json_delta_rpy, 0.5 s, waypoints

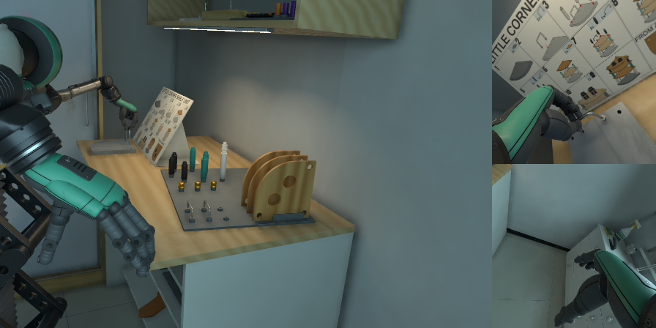R 402 -548 1035, 0 0 -100, 100 0 0, 96, tips 15 -12 123, 21 106 124, 4 106 125, -13 107 122, -28 104 102. L 206 805 896, -4 7 -100, -90 -43 0, 1, tips 15 -38 124, 24 -54 125, 6 -55 125, -10 -42 56, -22 -42 51. Base. Camera 520 -1007 1303, 12 95 -29, 99 -10 8

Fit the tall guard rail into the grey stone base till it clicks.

{"right": {"position": {"x": -0.3, "y": -0.2, "z": -0.1}}, "left": {"position": {"x": -1.2, "y": -1.7, "z": -9.8}, "rotation": {"roll": 1.2, "pitch": -0.7, "yaw": 1.0}, "grip": 0.00, "thumb": {"thumb_x": 1.5, "thumb_y": -9.2, "thumb_z": -2.6}, "index": {"index_x": -1.1, "index_y": 5.3, "index_z": -1.9}, "middle": {"middle_x": -0.2, "middle_y": 3.5, "middle_z": -1.5}, "ring": {"ring_x": -0.1, "ring_y": -0.2, "ring_z": -0.1}, "little": {"little_x": 0.3, "little_y": 0.0, "little_z": -0.1}}}
